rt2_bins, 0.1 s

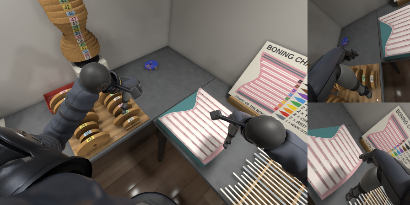R 466 -106 983, 0 0 -100, 100 0 0, 96, tips 15 -12 123, 21 106 124, 4 106 125, -13 107 122, -28 104 102. L 404 267 1033, 0 0 -100, -100 0 0, 96, tips 15 12 123, 21 -106 124, 4 -106 125, -13 -107 122, -28 -104 102. Base. Head 26 51. Camera 120 34 1471, 56 27 -78, 44 -90 0

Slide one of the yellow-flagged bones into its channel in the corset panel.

0 128 128 128 128 128 128 0 128 128 128 128 128 128 128 128 128 128 128 128 128 128 128 128 128 128 128 128 128 0 128 128 128 128 128 128 128 128 128 128 128 128 128 128 128 132 128 120 128 128
